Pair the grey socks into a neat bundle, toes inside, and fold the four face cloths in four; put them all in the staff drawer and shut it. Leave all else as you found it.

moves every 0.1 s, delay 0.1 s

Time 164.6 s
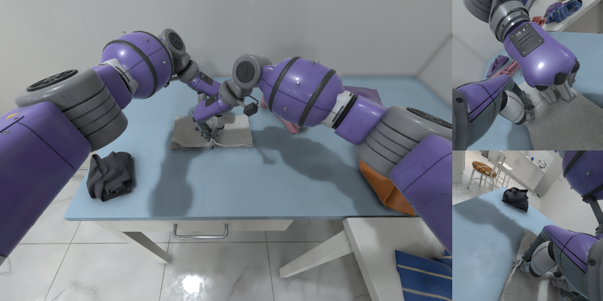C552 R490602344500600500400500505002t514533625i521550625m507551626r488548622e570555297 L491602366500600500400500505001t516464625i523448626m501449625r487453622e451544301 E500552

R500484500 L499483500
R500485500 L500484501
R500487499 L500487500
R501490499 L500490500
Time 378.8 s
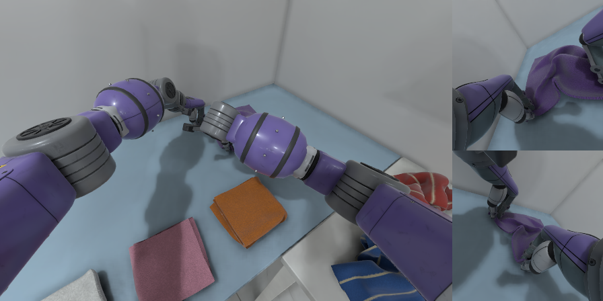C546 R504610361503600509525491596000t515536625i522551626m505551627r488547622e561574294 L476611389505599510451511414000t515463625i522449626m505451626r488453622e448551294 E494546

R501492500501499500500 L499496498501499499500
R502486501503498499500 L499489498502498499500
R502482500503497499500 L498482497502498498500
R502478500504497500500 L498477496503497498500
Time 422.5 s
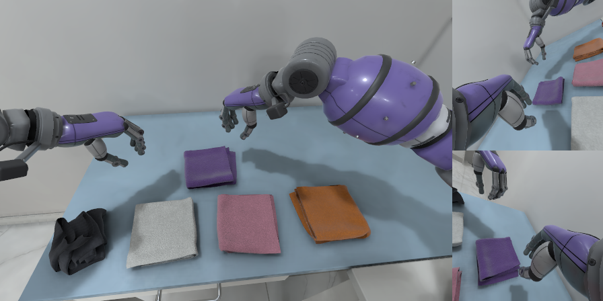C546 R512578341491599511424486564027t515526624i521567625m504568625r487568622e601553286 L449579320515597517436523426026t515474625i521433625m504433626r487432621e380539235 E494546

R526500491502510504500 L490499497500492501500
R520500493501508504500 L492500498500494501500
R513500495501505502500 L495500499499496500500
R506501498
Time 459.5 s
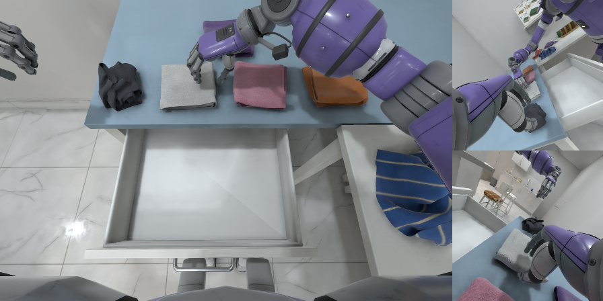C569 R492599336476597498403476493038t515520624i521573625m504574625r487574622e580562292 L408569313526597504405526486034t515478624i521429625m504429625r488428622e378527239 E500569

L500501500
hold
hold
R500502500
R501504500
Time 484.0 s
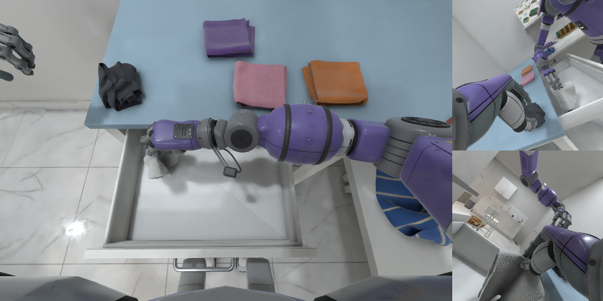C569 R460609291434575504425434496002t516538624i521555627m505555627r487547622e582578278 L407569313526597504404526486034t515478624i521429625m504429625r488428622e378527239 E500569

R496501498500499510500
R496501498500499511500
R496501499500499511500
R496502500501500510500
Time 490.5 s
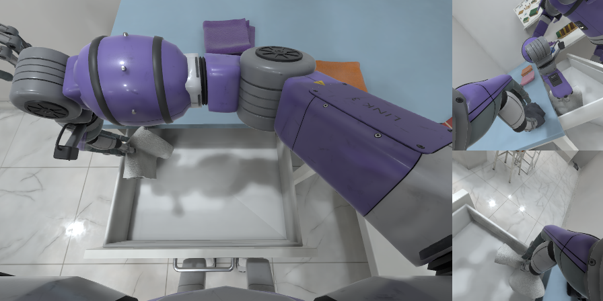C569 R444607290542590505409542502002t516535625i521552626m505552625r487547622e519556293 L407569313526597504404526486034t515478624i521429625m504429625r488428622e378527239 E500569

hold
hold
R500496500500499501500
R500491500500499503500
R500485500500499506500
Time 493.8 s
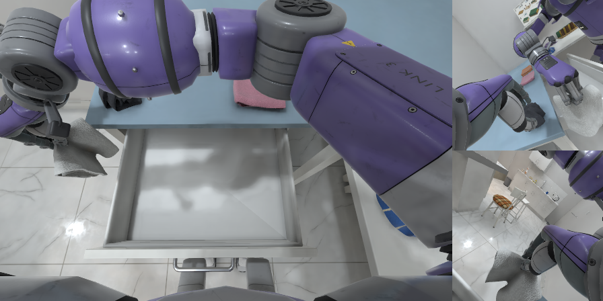C569 R419588287485599502403485479002t516536625i521554627m505553626r487547622e523545299 L407569313526597504404526486034t515478624i521429625m504429625r488428622e378527239 E500569

R500506500
R500510500500501500500
R501514500
R501517500
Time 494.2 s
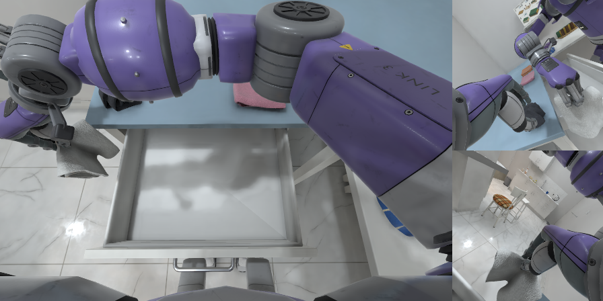C569 R419591287485599502403486480002t516536625i521554627m505553626r487547622e523548298 L407569313526597504404526486034t515478624i521429625m504429625r488428622e378527239 E500569

R501518500
R501519500500501500500
R501519500
R502520500500502501500e504520493
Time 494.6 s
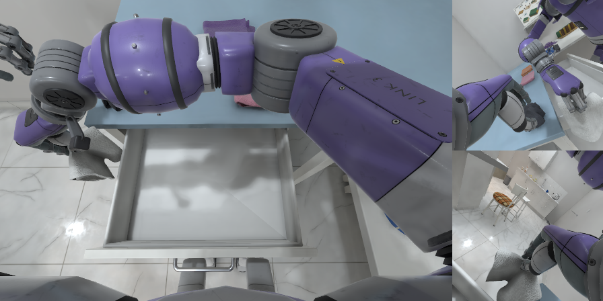C569 R419599287485599502403486481002t516536625i521554627m505553626r487547622e523552297 L407569313526597504404526486034t515478624i521429625m504429625r488428622e378527239 E500569

R504520500500503501500e506522493
R506520501500503501500e508517495
R507518501500502501500e509518494
R508515501500502502500e511521492
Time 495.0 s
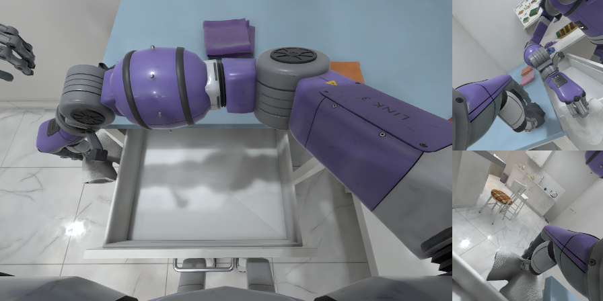C569 R421608287484599503402485485002t516536625i521554627m505553626r487547622e527561294 L407569313526597504404526486034t515478624i521429625m504429625r488428622e378527239 E500569

R510512502500503502500e514518494
R514509502500503503500
R517507502500504503500
R520505502500504503500
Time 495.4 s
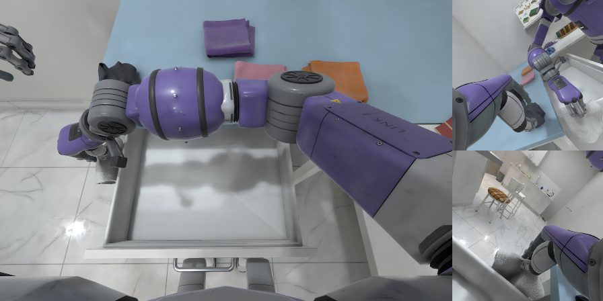C569 R426612288481598504402481489002t516536625i521553627m505554626r487547622e534568292 L407569313526597504404526486034t515478624i521429625m504429625r488428622e378527239 E500569

R521504502499503503500
R521504502499503503500
R520504503500503504500
R520504502500502504500
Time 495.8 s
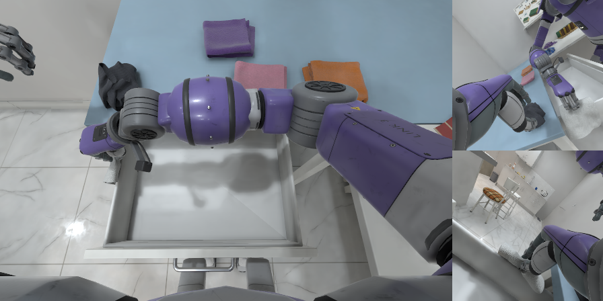C569 R435614289476597504403476494002t516536625i521553627m505554626r487547622e545572291 L407569313526597504404526486034t515478624i521429625m504429625r488428622e378527239 E500569

R520505502500501504500
R520505502501501504500
R519504502501501504500
R518503502500501504500
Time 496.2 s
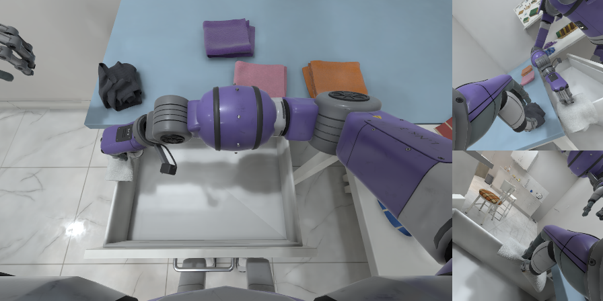C569 R443616290470595506405470496002t516536625i521553627m505554626r487547622e556575289 L407569313526597504404526486034t515478624i521429625m504429625r488428622e378527239 E500569

R515503502500501503500
R511502502500501502500
R508501501
R504501500500500501500
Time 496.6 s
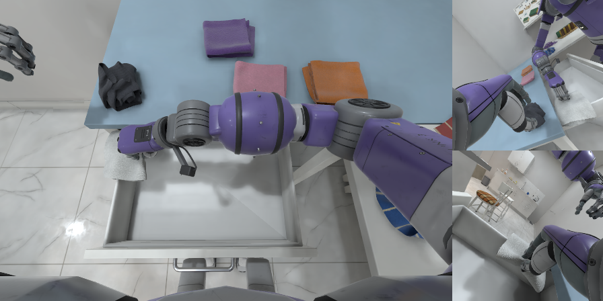C569 R449617291466594506406467497002t515536625i521554627m505554626r487547622e562576288 L407569313526597504404526486034t515478624i521429625m504429625r488428622e378527239 E500569

hold
hold
hold
hold
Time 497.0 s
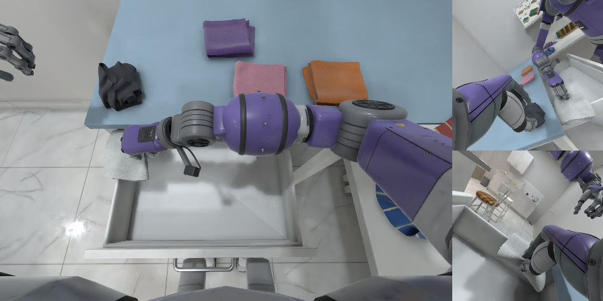C569 R449617291466594506406466497002t515536625i521554627m505554626r487547622e563576287 L407569313526597504404526486034t515478624i521429625m504429625r488428622e378527239 E500569

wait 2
R501502501500500499500
R502505501
R503508501501500498500
R504511501501501497500
R504513501501501496500
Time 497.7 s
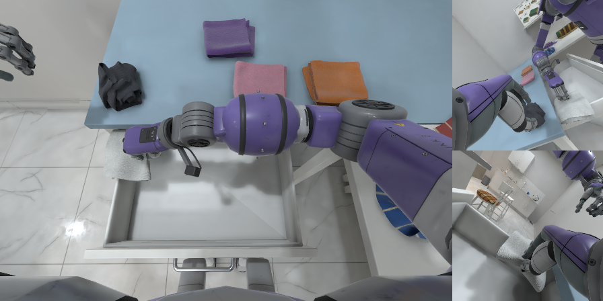C569 R450619291468595507405468497002t515536625i521554627m505554626r487547622e563576287 L407569313526597504404526486034t515478624i521429625m504429625r488428622e378527239 E500569

R505514501501500495500
R505514501501500496500
R505515502501500496500
R505516502501500496500e499499501
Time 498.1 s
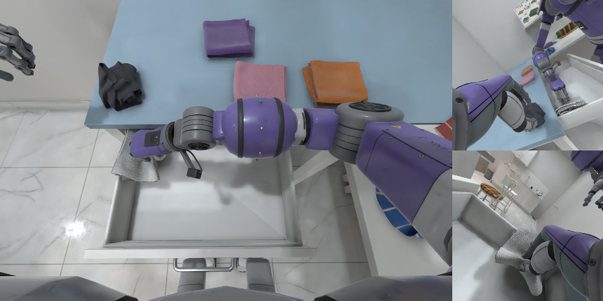C569 R453626292474596508403475497002t515536625i521553627m505554626r487547622e562577286 L407569313526597504404526486034t515478624i521429625m504429625r488428622e378527239 E500569

R505515502501501496500
R506514502501501497500
R506514501501500497500
R508514502501500496500
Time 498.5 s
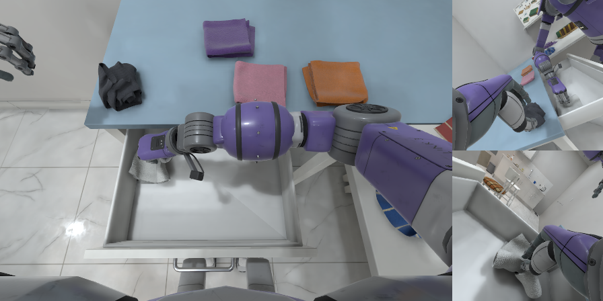C569 R455632292480597510402480497002t516536625i521553626m505554626r487547622e562577286 L407569313526597504404526486034t515478624i521429625m504429625r488428622e378527239 E500569

R509513502500501496500
R509511502500501497500
R508509502500500498500
R507507501500500498500
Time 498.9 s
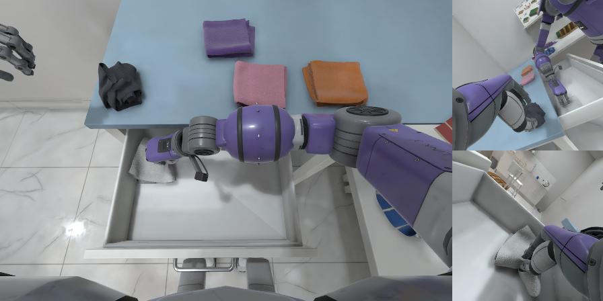C569 R459638293485598511401485498002t516536625i521553626m505554626r487547622e563578286 L407569313526597504404526486034t515478624i521429625m504429625r488428622e378527239 E500569

R505505501
hold
R501501500
hold
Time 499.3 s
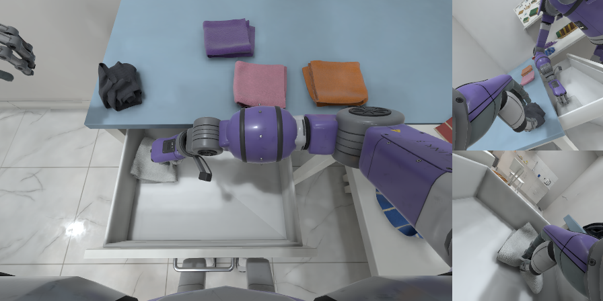C569 R461639294486598511401486498002t515536625i521553626m505553626r487547622e564578285 L407569313526597504404526486034t515478624i521429625m504429625r488428622e378527239 E500569

hold
R502501500500500501500
R503502500500500502500
R505502501501499504500
R508503502502499505500
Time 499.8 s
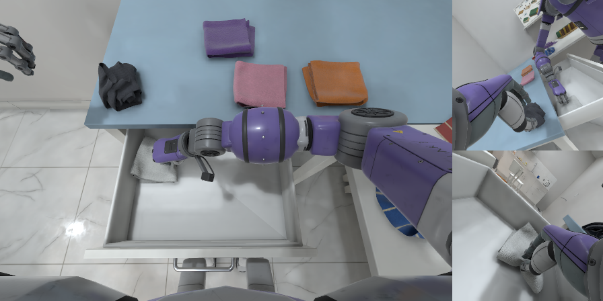C569 R462640294482598511402483497002t516536625i521553626m505554626r487547622e566578285 L407569313526597504404526486034t515478624i521429625m504429625r488428622e378527239 E500569

R510504502502499507500
R510504502501499508500
R511504503501499507500
R512504504501499507500
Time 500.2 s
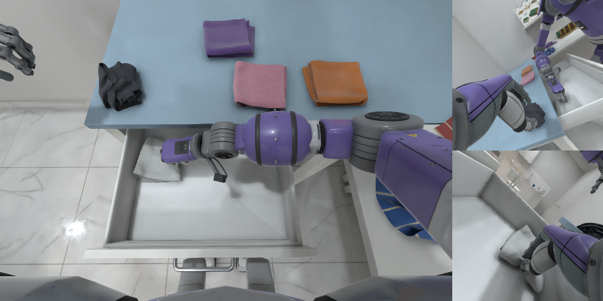C569 R466641295472595513404472495002t516536625i521553627m505554626r487547622e572578283 L407569313526597504404526486034t515478624i521429625m504429625r488428622e378527240 E500569

R511504503500499506500
R510503503500500505500
R508503502500500504500
R506503502
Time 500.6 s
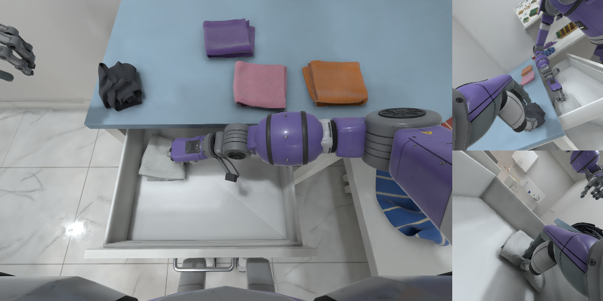C569 R469641296464592513407464494002t516536625i521554627m505554626r487547622e576575284 L407569313526597504404526486034t515478624i521429625m504429625r488428622e378527240 E500569

R504503501500500501500
R502502501
hold
hold
R500500500500500500500
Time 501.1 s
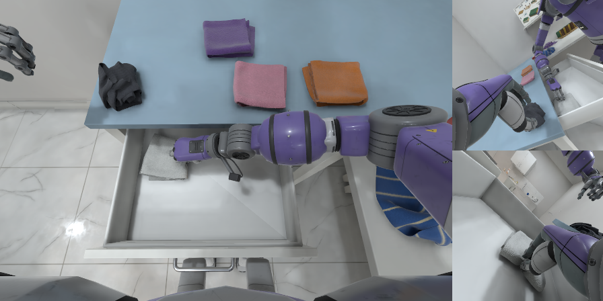C569 R470641296463592513407463494002t516536625i521554627m505554626r487547622e577575284 L407569313526597504404526486034t515478624i521429625m504429625r488428622e378527240 E500569

hold
hold
hold
R500500500
hold
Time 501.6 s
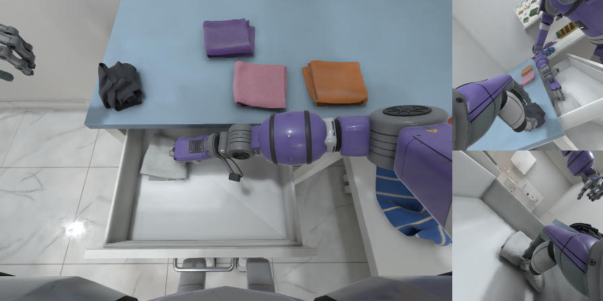C569 R470641296462592513407463494002t516536625i521554627m505554626r487547622e577575284 L407569313526597504404526486034t515478624i521429625m504429625r488428622e378527239 E500569

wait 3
Rt503530487i498480492m499490495r500502500
Rt501513494i500494497m499500497r499510501
Rt500495499i499509499m499511499r500515500
Rt499491499i498514499r500516500
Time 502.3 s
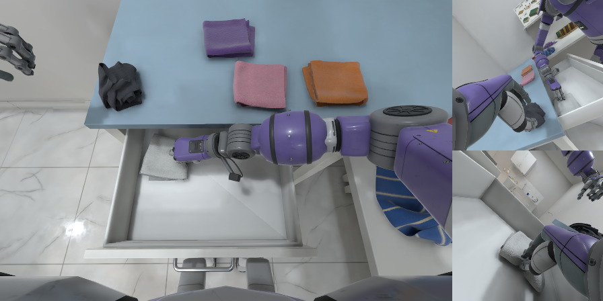C569 R470641296463592513407463494004t516535625i522553626m504555625r487553622e577575284 L407569313526597504404526486034t515478624i521429625m504429625r488428622e378527239 E500569

Rt499490500i499515498m501513500
Rt499492500i499512497m501509500r500507500
Rt500497500i500504499m501507500
Ri500499500m500503500
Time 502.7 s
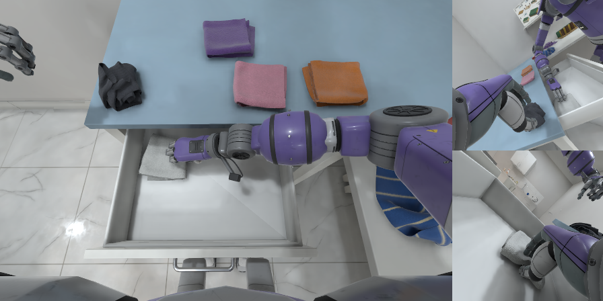C569 R470641296463592513407463494029t515525624i521570624m504569625r487567622e577575284 L407569313526597504404526486034t515478624i521429625m504429625r488428622e378527239 E500569

Rt500501500i500497501m499498500
Ri500498501
Rm500497501
hold
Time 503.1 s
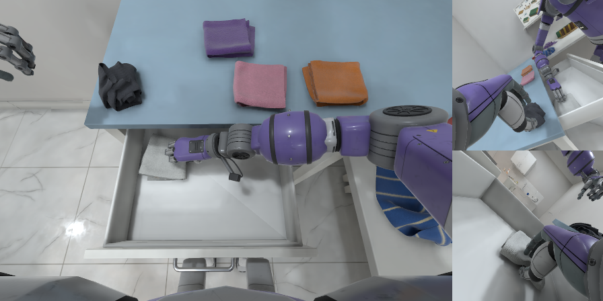C569 R470641296463592513407463494027t515526624i521567625m504568625r487568622e577575284 L407569313526597504404526486034t515478624i521429625m504429625r488428622e378527239 E500569

Rm500499500
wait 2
R501499500499500499500
R502498500499500497500
R502495499498500495500
R502490499498501494500
